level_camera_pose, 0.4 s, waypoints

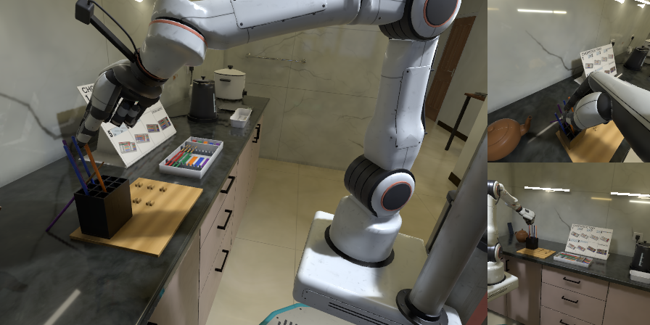R -298 203 518, -52 83 -19, -40 -4 91, 0, tips 21 56 176, 23 80 178, 9 64 90, -14 61 80, -31 59 72. Base. Camera 1309, 4 42 91, 100 -9 0
R425551379448583481460496591000t500500500i500500500m500500500r500500500l500500500 B500500500

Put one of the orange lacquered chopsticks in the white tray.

R426555380448583481460496591000t500499500i500500499l500500499
